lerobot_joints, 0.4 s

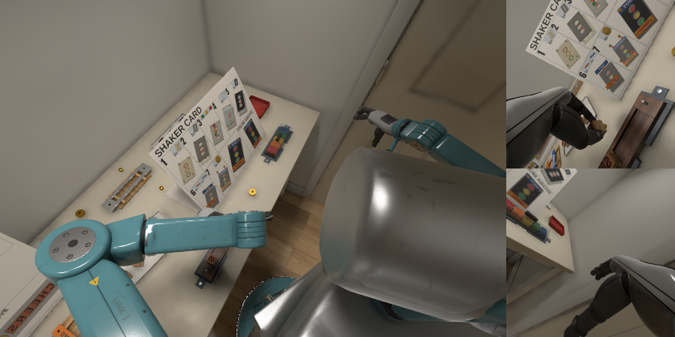R joints -49 56 56 130 40 -47 24, 398 -522 930, 29 -25 -92, 95 -7 32, 96, tips 15 -12 123, 21 106 124, 4 106 125. L joints 97 20 -105 134 56 -115 125, 377 118 891, -5 23 -97, -96 -29 -2, 6, tips 15 -31 124, 16 -61 125, 7 -45 62. Torso joints 257. Base. Camera 167 146 1528, 43 -33 -84, -55 -83 4
{"right_j1.pos": -48.8, "right_j2.pos": 56.1, "right_j3.pos": 55.7, "right_j4.pos": 130.1, "right_j5.pos": 40.1, "right_j6.pos": -46.5, "right_j7.pos": 24.1, "right_grip.pos": 100, "right_thumb_x.pos": 15.1, "right_thumb_y.pos": -12.0, "right_thumb_z.pos": 123.1, "right_index_x.pos": 21.2, "right_index_y.pos": 105.7, "right_index_z.pos": 124.2, "right_middle_x.pos": 4.1, "right_middle_y.pos": 106.4, "right_middle_z.pos": 125.3, "left_j1.pos": 97.0, "left_j2.pos": 19.9, "left_j3.pos": -104.7, "left_j4.pos": 133.7, "left_j5.pos": 55.7, "left_j6.pos": -114.8, "left_j7.pos": 124.6, "left_grip.pos": 7, "left_thumb_x.pos": 15.4, "left_thumb_y.pos": -31.4, "left_thumb_z.pos": 124.0, "left_index_x.pos": 15.8, "left_index_y.pos": -60.8, "left_index_z.pos": 125.0, "left_middle_x.pos": 6.9, "left_middle_y.pos": -44.7, "left_middle_z.pos": 62.5, "t1.pos": 256.8, "forward.pos": 0.0, "left.pos": 0.0, "turn_left.pos": 0.0}

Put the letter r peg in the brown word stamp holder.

{"right_j1.pos": -48.8, "right_j2.pos": 56.1, "right_j3.pos": 55.6, "right_j4.pos": 130.0, "right_j5.pos": 40.2, "right_j6.pos": -46.4, "right_j7.pos": 24.1, "right_grip.pos": 100, "right_thumb_x.pos": 15.0, "right_thumb_y.pos": -12.0, "right_thumb_z.pos": 123.1, "right_index_x.pos": 21.2, "right_index_y.pos": 105.6, "right_index_z.pos": 124.3, "right_middle_x.pos": 4.0, "right_middle_y.pos": 106.3, "right_middle_z.pos": 125.3, "left_j1.pos": 101.8, "left_j2.pos": 7.2, "left_j3.pos": -114.6, "left_j4.pos": 124.4, "left_j5.pos": 73.4, "left_j6.pos": -111.2, "left_j7.pos": 141.0, "left_grip.pos": 0, "left_thumb_x.pos": 16.2, "left_thumb_y.pos": -41.9, "left_thumb_z.pos": 120.4, "left_index_x.pos": 16.8, "left_index_y.pos": -51.4, "left_index_z.pos": 121.9, "left_middle_x.pos": 6.9, "left_middle_y.pos": -44.7, "left_middle_z.pos": 62.4, "t1.pos": 257.1, "forward.pos": -0.1, "left.pos": -0.1, "turn_left.pos": 0.0}
